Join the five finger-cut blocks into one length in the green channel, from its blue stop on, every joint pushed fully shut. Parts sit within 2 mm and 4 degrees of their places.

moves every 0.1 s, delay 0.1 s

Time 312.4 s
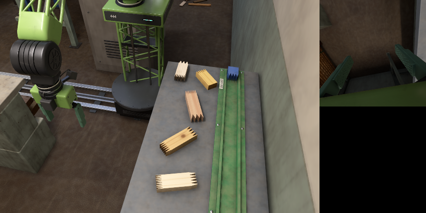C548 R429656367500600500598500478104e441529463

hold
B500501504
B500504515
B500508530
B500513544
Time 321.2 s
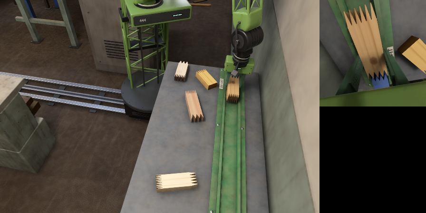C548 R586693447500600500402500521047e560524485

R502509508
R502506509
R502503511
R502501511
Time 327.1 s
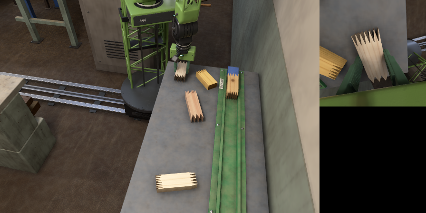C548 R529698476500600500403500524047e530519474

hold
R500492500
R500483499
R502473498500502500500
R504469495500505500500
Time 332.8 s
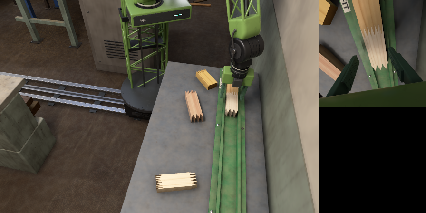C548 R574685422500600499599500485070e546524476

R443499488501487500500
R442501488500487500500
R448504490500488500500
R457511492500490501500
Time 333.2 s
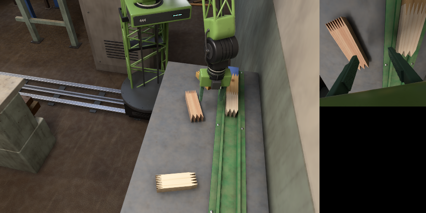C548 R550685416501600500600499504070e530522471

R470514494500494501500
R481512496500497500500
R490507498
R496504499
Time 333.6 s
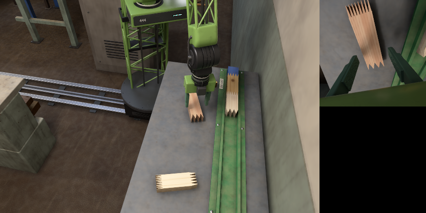C548 R540690414500600500599500510070e524525467

hold
hold
R500505500
R500511501
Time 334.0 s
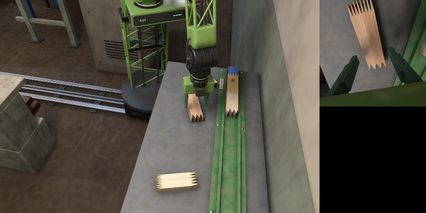C548 R540691414500600500599500510070e524526466

R500513500
R501511500
R500511501
R500511500
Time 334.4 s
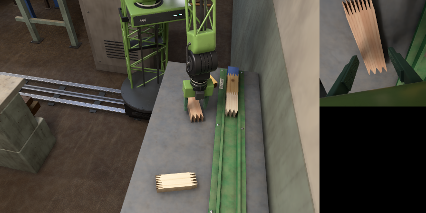C548 R540697415500600500599500510070e525530463

R500506500
hold
hold
R500500500500500500463
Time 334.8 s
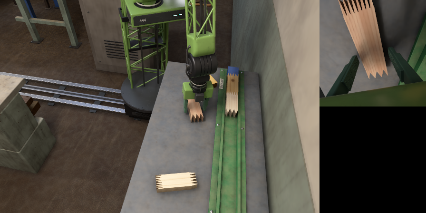C548 R540698415500600500599500510070e526531462

hold
R500500500
hold
hold
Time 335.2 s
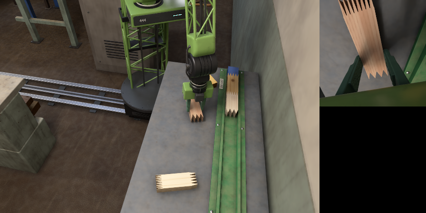C548 R540698415500600500599500510048e526531462

hold
hold
hold
R500493500
R500484500500499500500
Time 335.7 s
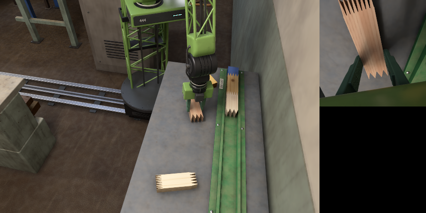C548 R540697414500600500599500510047e525530463

R501473499500497500500
R504469496500493500500
R509476492500479500500
R513487489500465500500
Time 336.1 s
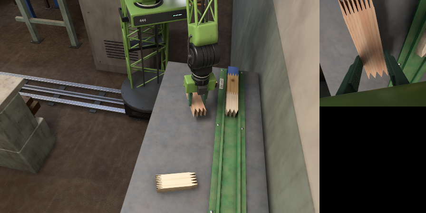C548 R542685413500600500596500527047e525523469

R516495486500459500500
R517497486500458500500
R517499486500459500500
R516501486500459500500
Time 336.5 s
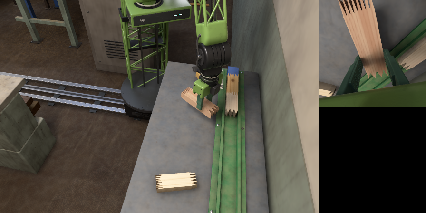C548 R549684407500600500562500578047e528525468

R516500486500459500500
R516500486500459500500
R517500486499458500500
R517500486499458500500
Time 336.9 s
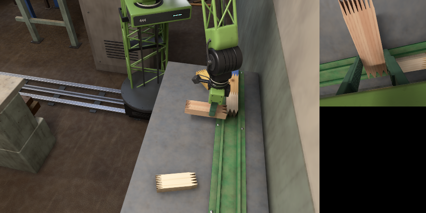C548 R557684401500600500503500600047e533529466

R516500486500459500500
R516500486500459500500
R516500486500459500500
R516500487500459500500
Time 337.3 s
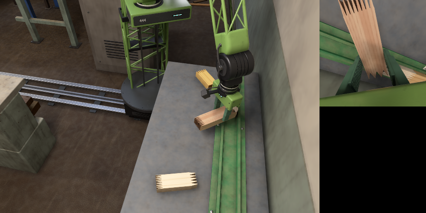C548 R564684395500600500443500582047e537533464

R516501486500459500500
R516502487500460500500
R515507489499464500500
R512513492499470500500
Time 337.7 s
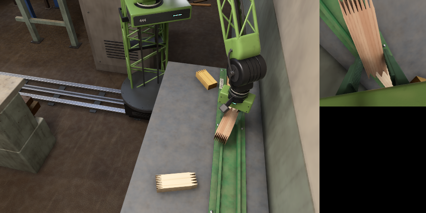C548 R571686389500600500407500536047e541538462

R507516496500483500500
R503515500
R501509502500499499500
hold
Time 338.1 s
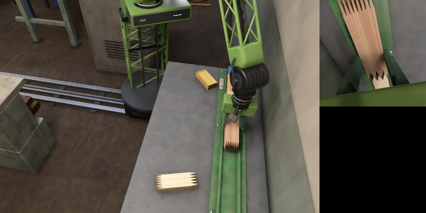C548 R573692388500600500402500521047e543543460

hold
R500500500
hold
R501502504
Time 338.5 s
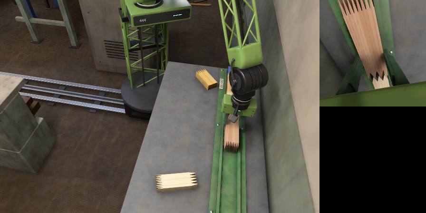C548 R573692388500600500402500521047e543543460

R502504508
R502508508
R502510507
R502508510
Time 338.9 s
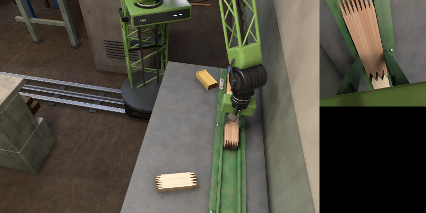C548 R574695392500600500402500521047e544543460

R503503513
R503499512
R501500508
R500500504
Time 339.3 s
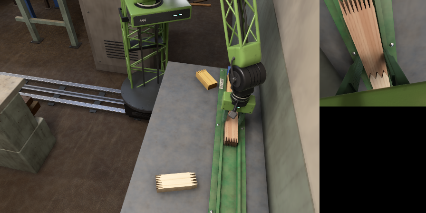C548 R575696397500600500402500521047e545542461

hold
hold
R500500500500500500523
hold
hold
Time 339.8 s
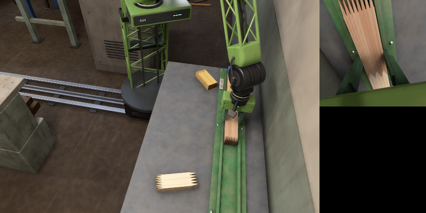C548 R575696397501600500402500521051e545542462

hold
hold
hold
R500499500
R500493500
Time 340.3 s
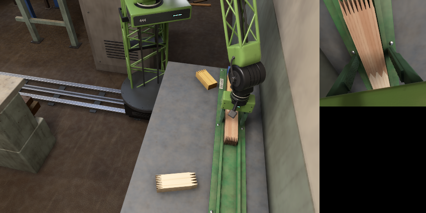C548 R575696397500600500402500521070e545541462

R499485500
R496476496500503500500
R491473490500508500500
R479481479500514500500
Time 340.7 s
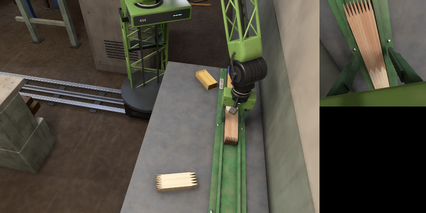C548 R574688396500600500403500525070e542536464

R468492468500519500500
R461498461500523500500
R460500459500524500500
R459501459500524500500
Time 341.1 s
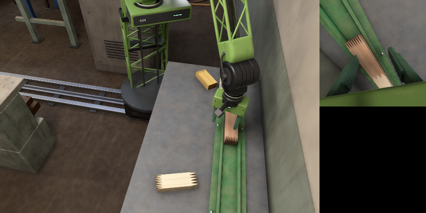C548 R559684381500600500415500553070e531540457

R459501459500524501500
R459500459500524501500
R459500458499524500500
R458500459499524500500
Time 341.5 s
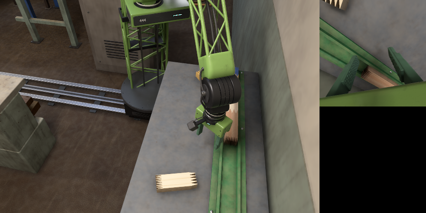C548 R542684362500600500440500580070e519549448

R459500459500523500500
R462502460500523500500
R464504463499522500500
R469507470499518500500
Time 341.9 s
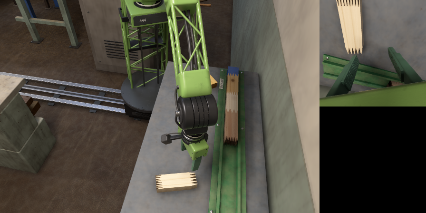C548 R524685344500600501472499596070e508561439

R476512476499514500500
R483514483500509501500
R490510489
R495505494499501500500
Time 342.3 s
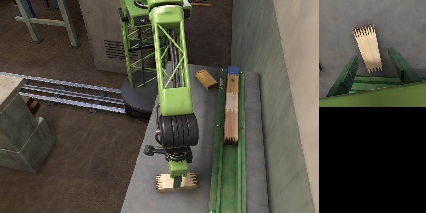C548 R515689335500600501490499600070e504571434

hold
hold
hold
R501506500
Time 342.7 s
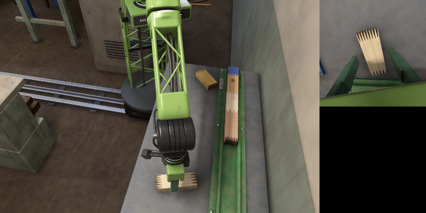C548 R514690334500600500491500600070e503571434

R501511500
R500513500
R500511500
R500510500
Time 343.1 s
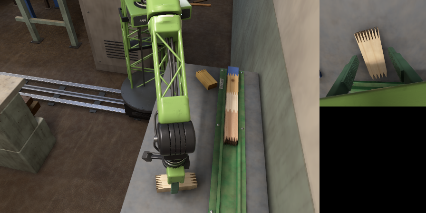C548 R514695334500600500491500600070e503574433

R500510500
R500506500
hold
R500500500500500500463
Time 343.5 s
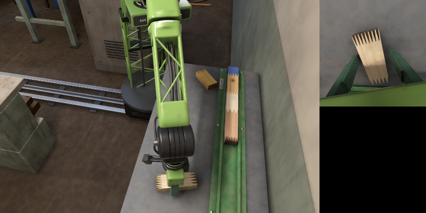C548 R514698334500600500491500600070e504575433

hold
hold
hold
hold
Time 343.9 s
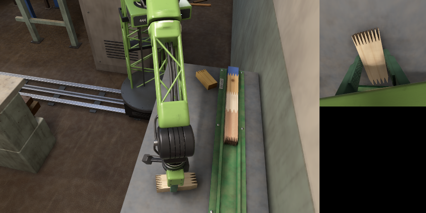C548 R514698334500600500491500600048e504575433

hold
hold
hold
R500493500
R500484500
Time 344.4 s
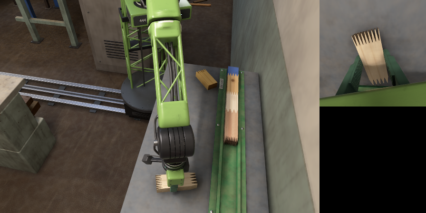C548 R514698334500600500491500600047e503575433

R502473501500501500500
R506469503500505500500
R517475507500517500500
R528486511501529500500
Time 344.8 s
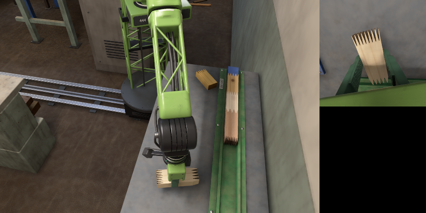C548 R516686335500600499498501600047e505567436

R534495513501535500500
R535498514500536500500
R535500514500536500500
R535499513500536500500
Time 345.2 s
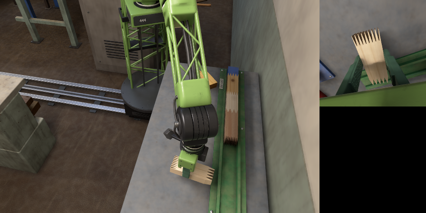C548 R531684341500600500548500588047e515563440

R535500514500536500500
R535499514500536499500
R535500514500536499500
R534501514500536500500
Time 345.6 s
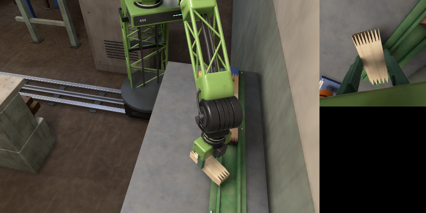C548 R546684347500600500587500549047e524560443

R535500514500536500500
R535500513500536500500
R530506512500531500500
R522513511500524500500
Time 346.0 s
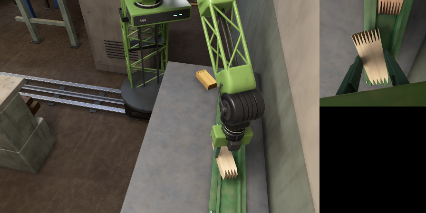C548 R561685353500600500600500497047e533559446

R513516508500514499500
R506516505500505499500
R501511502
hold
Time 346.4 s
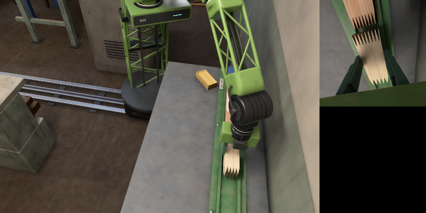C548 R566692357500600500598500479047e536562446

hold
R500503501
R501508502500501501500
R501510504
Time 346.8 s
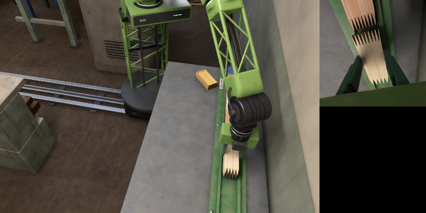C548 R566693357500600500598500479047e536562445

R502509506500500500500
R502505509
R503502512
R502501511
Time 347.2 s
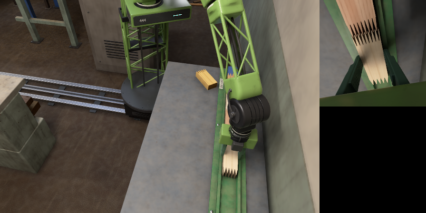C548 R567696360500600500598500479047e537561446

R502501507
hold
R501501502
hold
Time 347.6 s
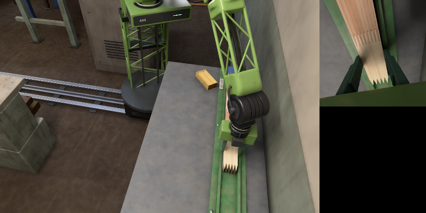C548 R567696363500600500598500479047e538560447

hold
R500501500500500500523
hold
hold
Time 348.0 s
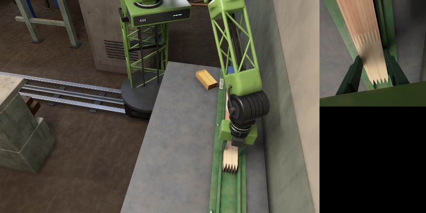C548 R568696363500600500598500479056e538560447

hold
hold
hold
R500498500
R500491500
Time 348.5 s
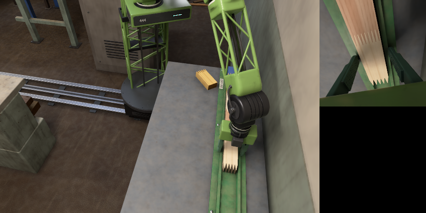C548 R568696363500600500598500479070e538560447

R500483501
R499475509500498500500
R499471520500495500500
R497480539500492500500
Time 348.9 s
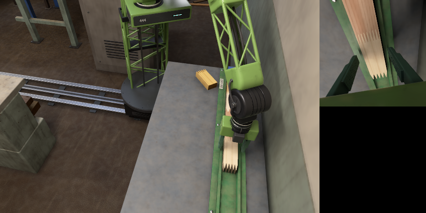C548 R567688366500600500598500481070e537551452

R496493554500489500500
R495499562501488500500
R494500564501488500500
R494500563500488500500
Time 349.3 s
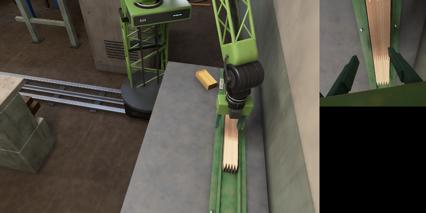C548 R565684389500600500600500497070e537534464

R495500564501488500500
R495500564501488501500
R494500563501488501500
R495500564501488500500
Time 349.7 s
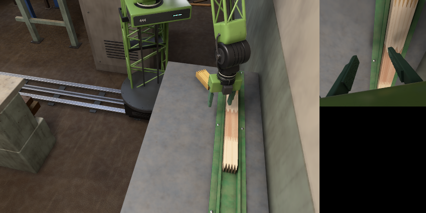C548 R562684417500600499599500516070e538522475

R495500564501489500500
R495500563501489500500
R495501561501488500500
R495507553501490500500
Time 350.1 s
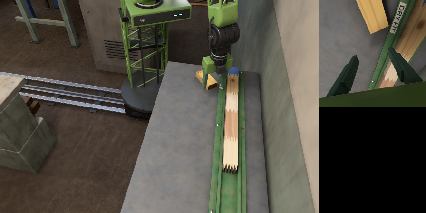C548 R560684445500600500594500533070e541513485

R497512543500492500500
R498514530500495501500
R499512519501498501500
R500508508501499500500
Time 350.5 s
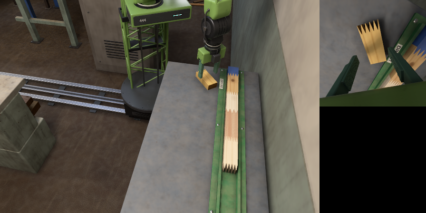C548 R558689462500600499591501543070e545514486

hold
R499499500
hold
R500501500
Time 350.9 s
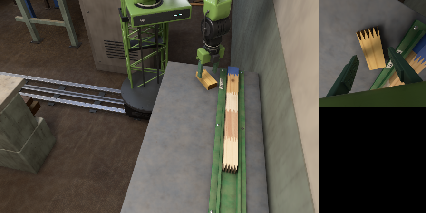C548 R558690463500600500590500543070e545515486

R500506501
R500510501
R501512501
R501512501
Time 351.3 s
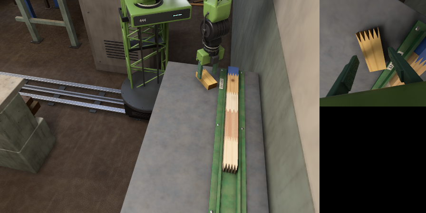C548 R558693463500600500590500543070e547517484

R500511500
R499509500
R500506500
hold
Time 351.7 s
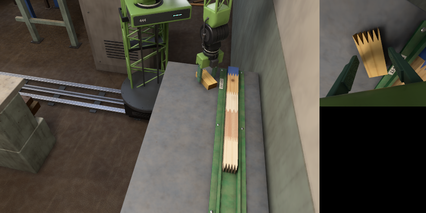C548 R558698464500600500590500543070e549521481

hold
R500500500500500500463
R500500500
hold
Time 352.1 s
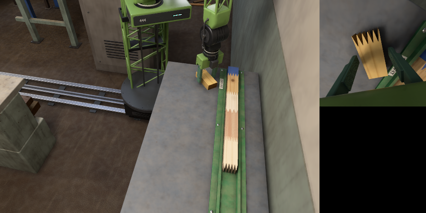C548 R558698464500600500590500543062e549521481

hold
hold
hold
hold
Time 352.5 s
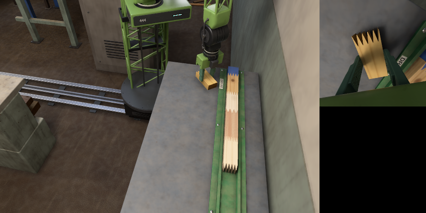C548 R558698464500600500590500543047e549521481

hold
R500493500
R500485499
R499475498
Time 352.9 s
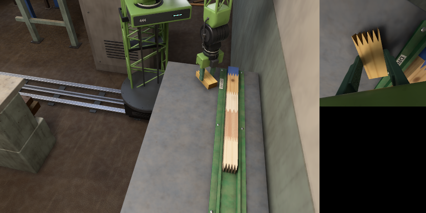C548 R558694463500600500590500543047e548518483

R500470494500501500500
R500475477500504500500
R500485457500506500500
R500495445500507500500
